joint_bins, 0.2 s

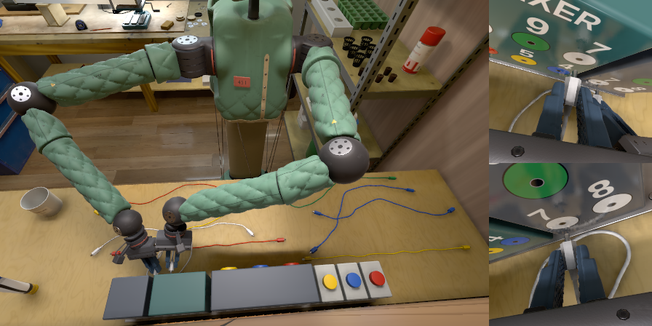R joints 94 68 -124 111 -128 25 -107, 769 -395 1021, 57 29 -77, 0 -93 -36, 15. L joints 95 -2 -115 91 -128 60 -62, 767 -317 1090, 58 -20 -79, 2 -96 26, 15. Torso joints 886. Base. Camera 928 -90 1909, -57 4 -82, 5 100 2

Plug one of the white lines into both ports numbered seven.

129 127 127 126 132 126 124 0 128 128 128 126 129 127 126 0 128 128 128 128
